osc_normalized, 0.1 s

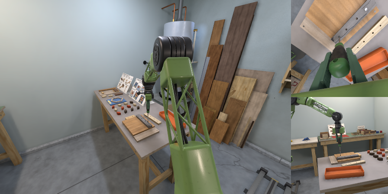R 885 -6 210, 0 0 -100, 99 -16 0, 32. Base. Camera 31 177 670, 91 -17 -38, -19 -98 0

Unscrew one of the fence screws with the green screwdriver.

[0.000, 0.000, 0.000, 0.000, 0.000, -0.235, 0.55, 0.000, 0.000, 0.000]
